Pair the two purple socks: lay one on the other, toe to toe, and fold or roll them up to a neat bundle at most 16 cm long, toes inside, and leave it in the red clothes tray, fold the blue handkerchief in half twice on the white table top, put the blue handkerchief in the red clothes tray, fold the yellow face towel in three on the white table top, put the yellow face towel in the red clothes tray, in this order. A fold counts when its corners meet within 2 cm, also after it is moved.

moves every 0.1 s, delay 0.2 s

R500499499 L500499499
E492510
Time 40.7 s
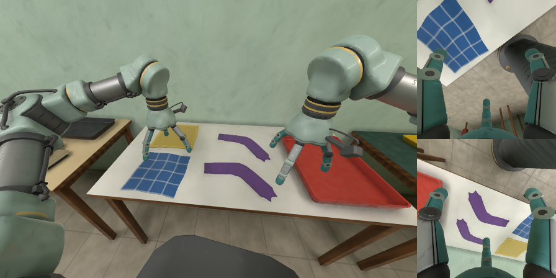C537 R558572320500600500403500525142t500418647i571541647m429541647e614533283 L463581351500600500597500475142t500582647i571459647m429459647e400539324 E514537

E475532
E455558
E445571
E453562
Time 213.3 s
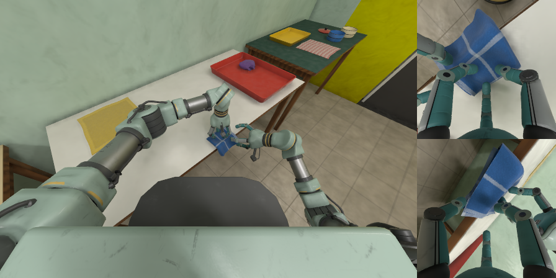C555 R534645356429553547456415529073t500449650i522513649m450529648e592631261 L513644361500600500417500444037t500526647i523487646m477487647e452581325 E500554

Rt500493499i505503501m496502499
Rt500493498i504503500
Rt500494499i504502500
Rt500495499i504502500
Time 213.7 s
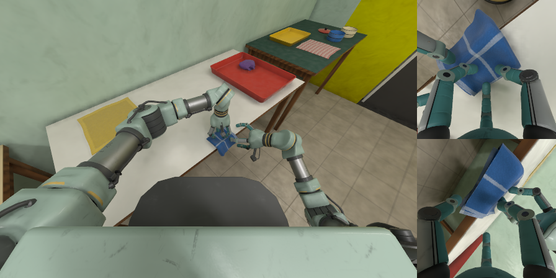C555 R534645356429553547456415529087t500441648i528516650m446531647e592631261 L513644361500600500417500444037t500526647i523487646m477487647e452581325 E500554

Ri505502500
Ri504503500
Ri504503500
Ri504503500
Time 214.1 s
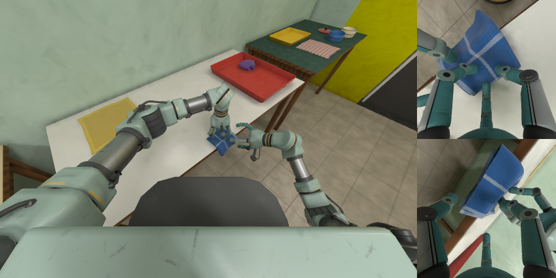C555 R534645356429553547456415529094t500435647i532518650m445532647e592631261 L513644361500600500417500444037t500526647i523487646m477487647e452581325 E500554

Ri505502500
Ri505502500
R500499499t500507500i514508497m505497500
R503499496500499500500t500498500i520512497m497502500 L498499500
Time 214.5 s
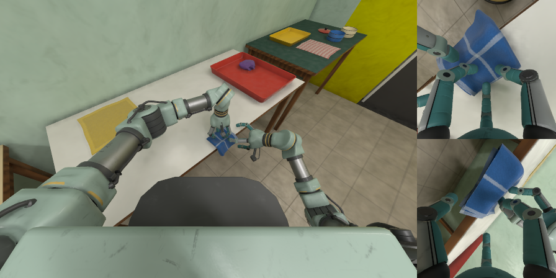C555 R534645356429553547456415529098t500435647i537521650m445532647e592631261 L513644361500600500417500444037t500526647i523487646m477487647e452581325 E500554

R507500494501498500500t500493500i521512497m493504500 L497499501
R509501492501497501500 L496499503
R509502492501495502500i507504499 L495498503
R506502494501493502500 L495498503
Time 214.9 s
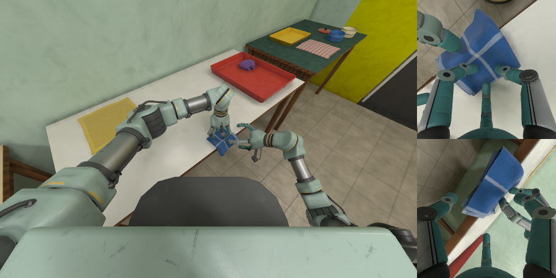C555 R536645354428552546456415528121t500431647i559534647m440534647e593630260 L512644362500600500417500444037t500526646i523487646m477487647e452581325 E500554

R503502495501492502500 L496498503
R500501497501492501500
R499501498501492501500 L498497500
R498501499501492501500 L499489499
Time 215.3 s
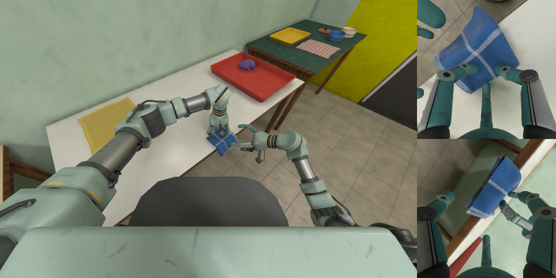C555 R538646353424550541456414524125t500429647i561535647m439535647e595629260 L511644363500600500417500444037t500526646i523487646m477487647e452581325 E500554

R498501498501492502500 L496479498
R498500498500494501500 L487469496
L474465493
L459466490
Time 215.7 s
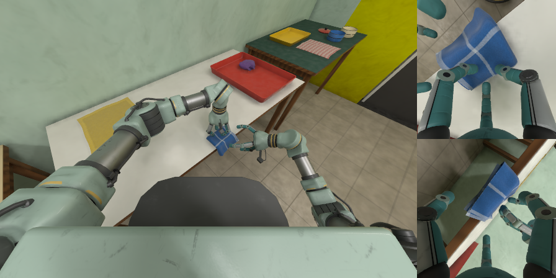C555 R537647352419548534456412519125t500429647i561535647m439535647e596627263 L510639363500600500417500444037t500526646i523487646m477487647e450578326 E500554

L451471488
L454478489
L464484490
L479490494
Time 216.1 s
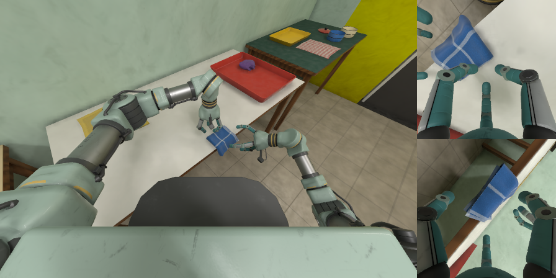C555 R537647352419549533455413519125t500429647i561535647m439535647e597627264 L497630360500600501417500444037t500526646i523487646m477487647e434573327 E500554

L490495496
hold
hold
hold
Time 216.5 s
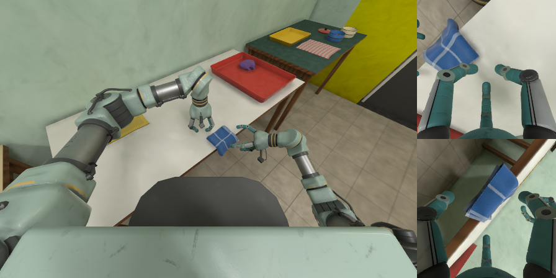C555 R537647352419549533455413519125t500429647i561535647m439535647e597627264 L492628359500600500417500444037t500526646i523487646m477487647e429572327 E500554

R496501501501500501500t500496500i504502500m496502500
R492504503501500502500
R486505507501500503500i503502500m497502500
R480503510501500503500
R474501513
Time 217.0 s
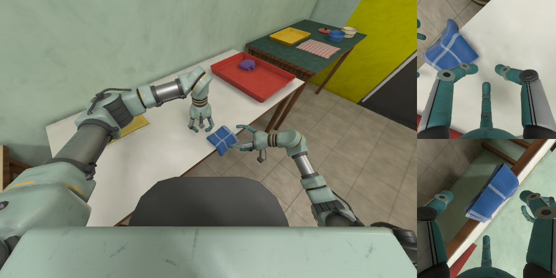C555 R536648353419547534456412518133t500426647i565537647m435537647e595628264 L491628359500600500417500444037t500526646i523487646m477487647e429572327 E500554

R471499515
R471498516
R474497515
R482497511
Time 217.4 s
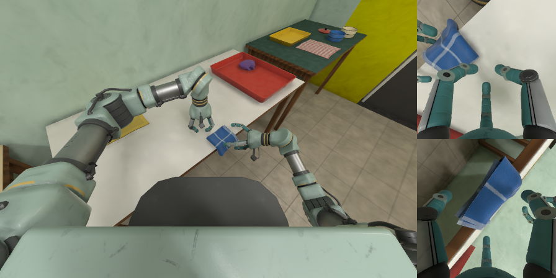C555 R528649358417545534459411518134t500425647i565537647m435538647e589629269 L492628359500600500417500444037t500526646i523487646m477487647e429572327 E500554

hold
hold
R499499499
hold
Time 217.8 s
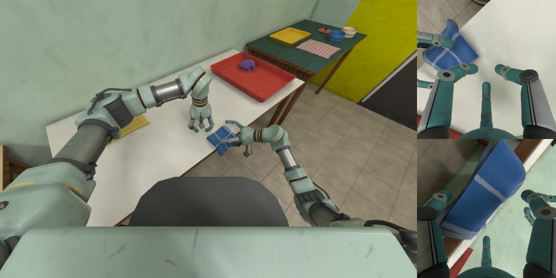C555 R523648361417545534458411518134t500425647i565537647m435538647e586629272 L492628359500600500417500444037t500526646i523487646m477487647e429572326 E500554

hold
R500497499500500499500t500509500i493496500m507496500
R500494499500500498500t500512500i490494500m510494500
R501492498499500497500i490494500m510494500
R502491497499500496500t500506500i490494500m510494500
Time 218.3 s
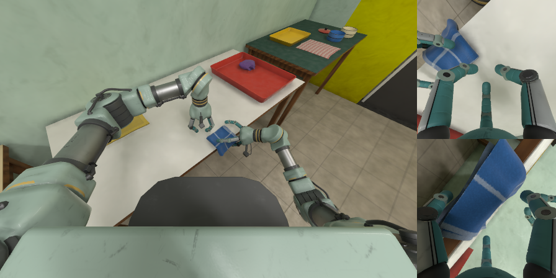C555 R523648361418546534458411518121t500432647i560534647m440534647e586629273 L492628359500600500417500444037t500526646i523487646m477487647e429572326 E500554

R504491495499500496500t500504500i490494500m510494500
R505490493499500497500t500504500i490494500m510494500
R507489491499500497500t500506500i490494500m510494500
R507488490499500497500t500508500i496498500m504498500
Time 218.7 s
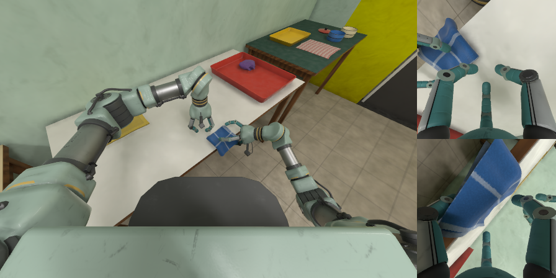C555 R524645360420550533454413519098t500439647i548527647m452527647e588628273 L492628359500600500417500444037t500526646i523487646m477487647e429572326 E500554

R506486491499500497500t500509500i496498500m504498500
R505485493499500497500t500509500i497499500m503499500
R504485496498500497500t500497500i498499500m502499500
R502485497499500497500t500502499i491495499m509495499
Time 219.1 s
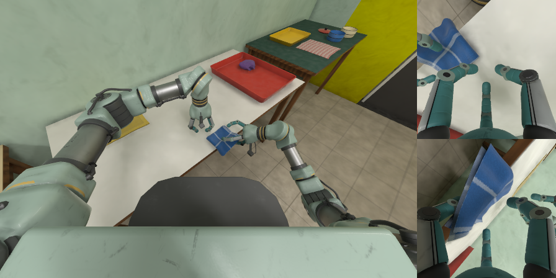C555 R526642358421552533452415520084t500448647i542524647m458524647e591627272 L492628359500600500417500444037t500526646i523487646m477487647e429572327 E500554

R501485498499500497500t500500499i499499500m501499500
R501486499499500497500t500507499i496498499m504497499
R500488499499500497500t500504500i503502500m497502500
R500491500498500497500
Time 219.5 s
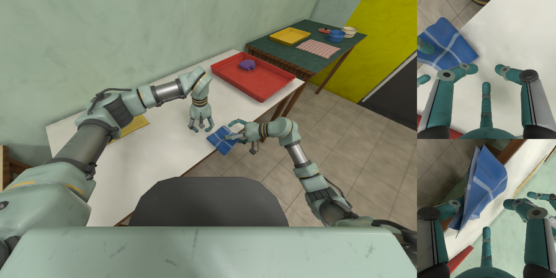C555 R527638357423555532449417521075t500450646i537522646m463522646e594625273 L492628359500600500417500444037t500526646i523487646m477487647e429572326 E500554

R500495500499500496500
R500498500499500497500
hold
hold
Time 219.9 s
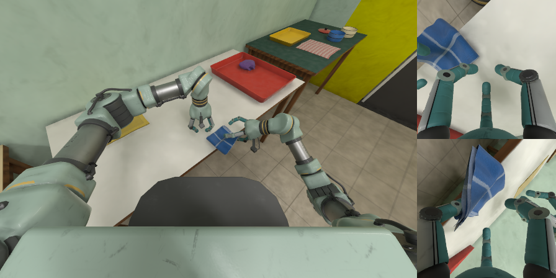C555 R527636357425559531446419523076t500453646i540523646m460523646e595623276 L492628359500600500417500444037t500526646i523487646m477487647e429572327 E500554

R500498499500500499500
hold
hold
hold
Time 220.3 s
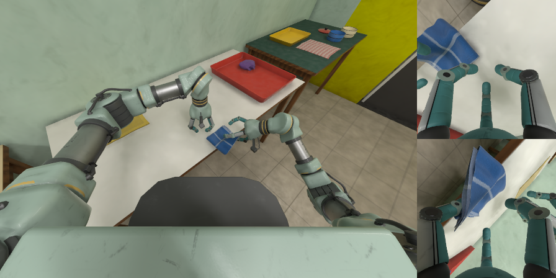C555 R528636357426560531445420523077t500453646i540523646m460523646e596622276 L492628359500600500417500444037t500526646i523487646m477487647e429572327 E500554

R502500498501500502500
R506500496502500504500
R510502493502500506500
R511502491503499507500
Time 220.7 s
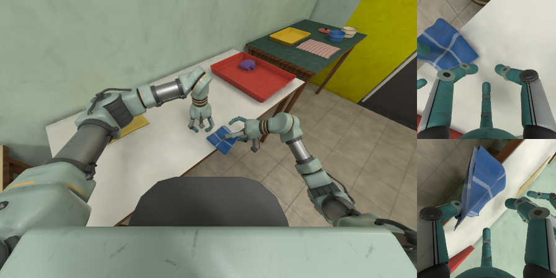C555 R528636357426559531445419523077t500453646i540523646m460523646e596622276 L492628359500600500417500444037t500526646i523487646m477487647e429572326 E500554

R511503492503500508500
R510504493503500508500
R507502496502500506500
hold
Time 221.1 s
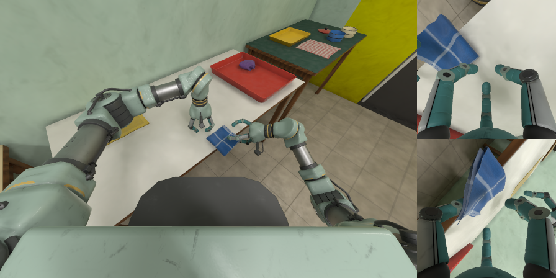C555 R531637355421552533452415520077t500453646i540523646m460523646e597624271 L491628359500600500417500444037t500526646i523487646m477487647e429572327 E500554

R500499498
hold
hold
R501497498503500506500
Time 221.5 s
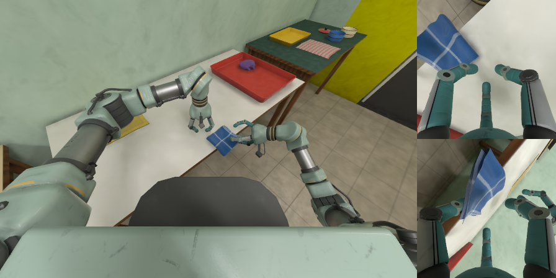C555 R533638354419548533455413519077t500453646i540523646m460523646e597625268 L491628359500600500417500444037t500526646i523487646m477487647e429572327 E500554

R504496497505500511500
R506496497506500516500
R507496497507500517500
R507496497507501518500
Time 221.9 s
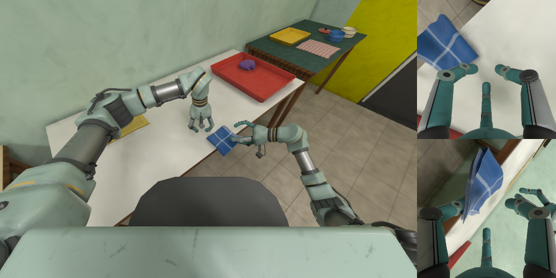C555 R533637354416542534462409516077t500453646i540523646m460523646e596626266 L492628359500600500417500444037t500526646i523487646m477487647e429572327 E500554

R507496496508501518500
R507496496508501518500
R506497496507500517500
R504498498505500512500
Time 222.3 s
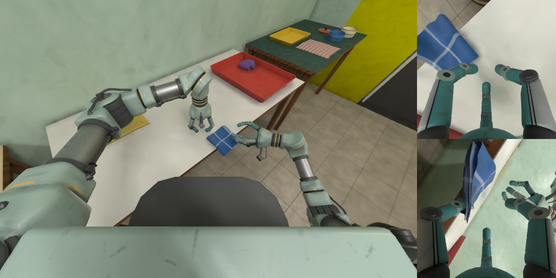C555 R536636353410521537481402508077t500453646i540523646m460523646e593630261 L492628359500600500417500444037t500526646i523487646m477487647e429572327 E500554

hold
R500498499
hold
hold
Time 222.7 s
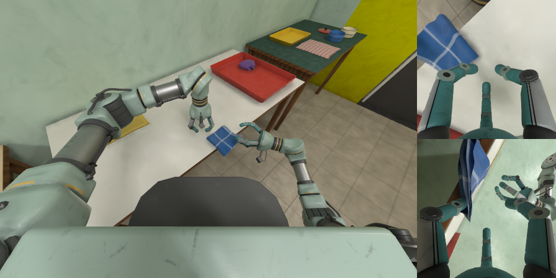C555 R537635353408507538494400503077t500453646i540523646m460523646e589632259 L491628359500600500417500444037t500526646i523487646m477487647e429572327 E500554

R503502497501500502500t500492500i508504500m492504500
R506507495501500503500t500485500i513507500m487507500
R508513494501500503500i512507500
R507517495
R504520497m497502500
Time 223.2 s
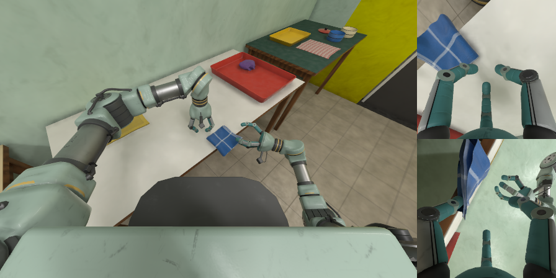C555 R539636352408505538496400502096t500443647i548528647m452528647e589633259 L492628359500600500417500444037t500526646i523487646m477487647e429572327 E500554

R502523499
R498523501
R495521503e489502510
R491515505
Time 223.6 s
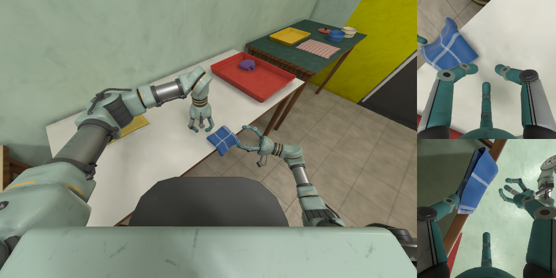C555 R540643351408504538497400502106t500439646i553531646m447531646e589633258 L492628359500600500417500444037t500526646i523487646m477487647e429572327 E500554

R490509506
R492504505
hold
hold
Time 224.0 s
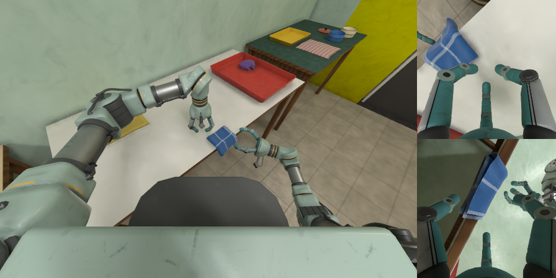C555 R538649353408503538497400502106t500439646i553531646m447531646e586633261 L492628359500600500417500444037t500526646i523487646m477487647e429572327 E500554

R499499499
hold
hold
hold
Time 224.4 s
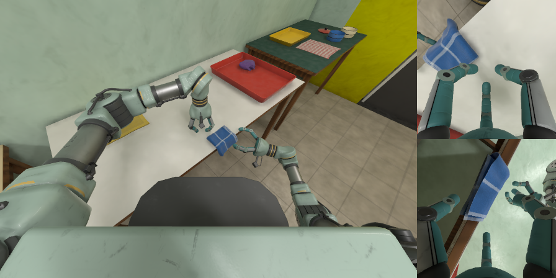C555 R537649353408504538497400502106t500439646i553531646m447531646e585634262 L492628359500600500417500444037t500526646i523487646m477487647e429572327 E500554

hold
hold
hold
hold
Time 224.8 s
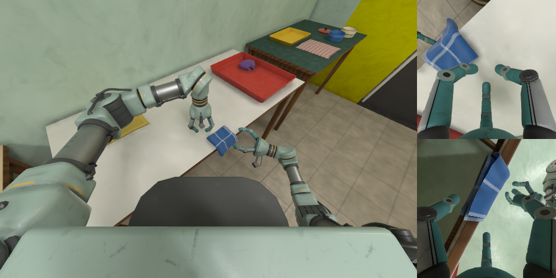C555 R537649353408504538497400502106t500439646i553531646m447531646e585634262 L492628359500600500417500444037t500526646i523487646m477487647e429572327 E500554

hold
hold
hold
hold
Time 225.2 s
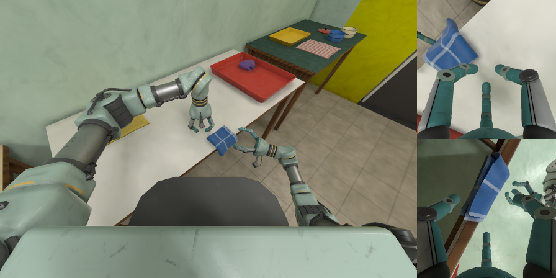C555 R537649353408504538497400502106t500439646i553531646m447531646e585634262 L492628359500600500417500444037t500526646i523487646m477487647e429572327 E500554

R491499504
R483499508
R476498511
R476498511
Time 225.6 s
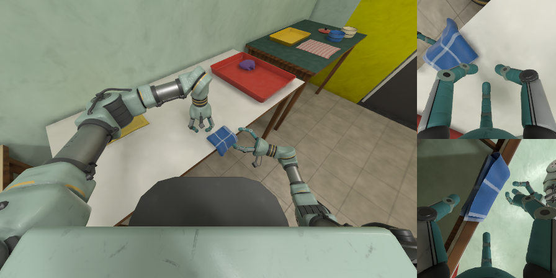C555 R536649354408504538497400502106t500439646i553531646m447531646e585634262 L491628359500600500417500444037t500526646i523487646m477487647e429572327 E500554

R482496507
R490494504
hold
R499496499
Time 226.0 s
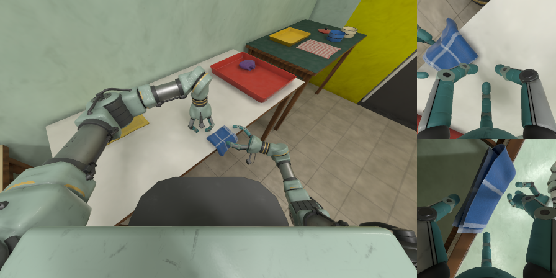C555 R529649358408504538497400502106t500439646i553531646m447531646e580634265 L492628359500600500417500444037t500526646i523487646m477487647e429572326 E500554

hold
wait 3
R502496496t500511500i492496500m508496500
R505493493500500499500t500515500i489494500m511494500
R507490490499500498500i489494500m511494500
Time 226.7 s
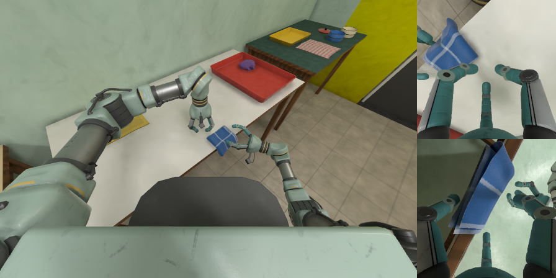C555 R529648358408504538497400502106t500439646i553531646m447531646e580634265 L492628359500600500417500444037t500526646i523487646m477487647e429572327 E500554

R508488489499500497500t500506500i490494500m510494500
R508487489499500497500i496497500m504497500
R507485489t500502500i496497500m504497500
R506483491500500498500t500504500
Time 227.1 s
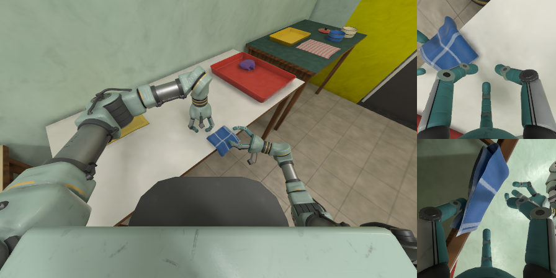C555 R531646355408506538494400503078t500453647i540524646m460524647e584634262 L492628359500600500417500444037t500526646i523487646m477487647e429572327 E500554

R505482492499500498500i495497500m505497500
R503481494499500497500i499499500m501499500
R501481496t500503500i496498500m504498500
R500483498499500497500t500501500i501501500m499501500
